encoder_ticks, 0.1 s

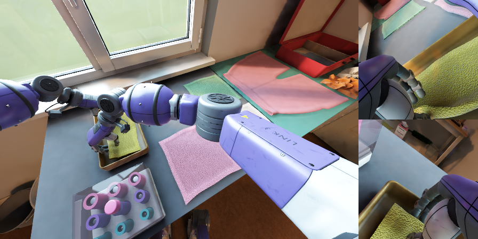R joints 98 -14 -89 65 91 -58 -46, 369 274 41, 1 0 -100, -45 89 -1, 24, tips 15 27 125, 24 66 125, 6 67 126, -10 40 66. L joints 99 69 -87 85 118 -49 -64, 511 322 43, 0 0 -100, -45 89 0, 24, tips 15 -27 125, 23 -66 125, 6 -67 126, -10 -40 66. Torso joints 346. Base. Head 0 55. Camera 181 0 494, 57 0 -82, 0 -100 0
3158,1889,1037,2786,3078,1385,1530,24,15,27,125,24,66,125,6,67,126,-10,40,66,3176,2830,1059,3013,3389,1486,1317,24,15,-27,125,23,-66,125,6,-67,126,-10,-40,66,346,0,0,2048,2047,2674

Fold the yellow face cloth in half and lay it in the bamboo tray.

3164,1890,1040,2793,3078,1381,1537,24,15,26,124,23,67,125,6,67,126,-10,40,66,3180,2833,1061,3018,3387,1482,1323,24,15,-28,124,23,-66,125,6,-67,126,-10,-40,66,346,0,0,2048,2045,2674
